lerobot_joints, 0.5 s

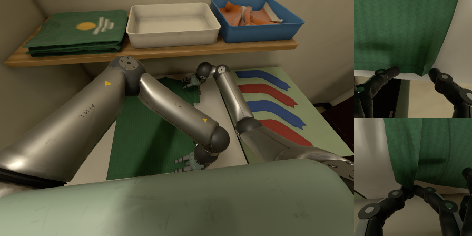R joints 37 15 -18 77 -53 -70 -21, 731 -199 822, 53 -1 -85, 1 100 0, 0, tips 0 -11 145, 23 78 145, 0 5 147, -23 84 143. L joints 88 -20 -112 111 -71 -9 -50, 225 -114 788, 0 1 -100, 0 -100 -1, 42, tips 0 33 145, 23 -98 133, 0 -27 147, -23 -102 129. Torso joints 702. Base. Head -6 59. Camera 123 -9 1413, 51 -6 -86, -11 -99 0
{"right_j1.pos": 37.4, "right_j2.pos": 15.4, "right_j3.pos": -17.9, "right_j4.pos": 77.0, "right_j5.pos": -53.1, "right_j6.pos": -70.0, "right_j7.pos": -21.5, "right_grip.pos": 0, "right_thumb_x.pos": 0.0, "right_thumb_y.pos": -11.4, "right_thumb_z.pos": 144.9, "right_index_x.pos": 23.0, "right_index_y.pos": 77.5, "right_index_z.pos": 145.0, "right_middle_x.pos": 0.0, "right_middle_y.pos": 5.4, "right_middle_z.pos": 146.8, "right_ring_x.pos": -23.0, "right_ring_y.pos": 84.3, "right_ring_z.pos": 142.9, "left_j1.pos": 88.0, "left_j2.pos": -19.7, "left_j3.pos": -111.8, "left_j4.pos": 111.2, "left_j5.pos": -71.4, "left_j6.pos": -9.4, "left_j7.pos": -50.3, "left_grip.pos": 34, "left_thumb_x.pos": 0.0, "left_thumb_y.pos": 32.9, "left_thumb_z.pos": 145.2, "left_index_x.pos": 23.0, "left_index_y.pos": -98.1, "left_index_z.pos": 133.1, "left_middle_x.pos": 0.0, "left_middle_y.pos": -27.2, "left_middle_z.pos": 146.6, "left_ring_x.pos": -23.0, "left_ring_y.pos": -102.1, "left_ring_z.pos": 129.5, "t1.pos": 701.9, "forward.pos": 0.0, "left.pos": 0.0, "turn_left.pos": 0.0, "pan.pos": -6.3, "tilt.pos": 58.8}

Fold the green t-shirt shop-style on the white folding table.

{"right_j1.pos": 37.4, "right_j2.pos": 15.4, "right_j3.pos": -17.9, "right_j4.pos": 77.0, "right_j5.pos": -53.1, "right_j6.pos": -70.0, "right_j7.pos": -21.5, "right_grip.pos": 0, "right_thumb_x.pos": 0.0, "right_thumb_y.pos": 21.8, "right_thumb_z.pos": 123.3, "right_index_x.pos": 23.0, "right_index_y.pos": 77.5, "right_index_z.pos": 145.0, "right_middle_x.pos": 0.0, "right_middle_y.pos": -40.0, "right_middle_z.pos": 108.1, "right_ring_x.pos": -23.0, "right_ring_y.pos": 88.3, "right_ring_z.pos": 140.0, "left_j1.pos": 87.7, "left_j2.pos": -20.2, "left_j3.pos": -112.0, "left_j4.pos": 110.5, "left_j5.pos": -71.2, "left_j6.pos": -9.5, "left_j7.pos": -50.5, "left_grip.pos": 30, "left_thumb_x.pos": 0.0, "left_thumb_y.pos": 29.0, "left_thumb_z.pos": 144.9, "left_index_x.pos": 23.0, "left_index_y.pos": -102.6, "left_index_z.pos": 129.6, "left_middle_x.pos": 0.0, "left_middle_y.pos": -26.6, "left_middle_z.pos": 146.5, "left_ring_x.pos": -23.0, "left_ring_y.pos": -102.4, "left_ring_z.pos": 129.2, "t1.pos": 701.9, "forward.pos": 0.0, "left.pos": 0.0, "turn_left.pos": 0.0, "pan.pos": -6.3, "tilt.pos": 58.8}
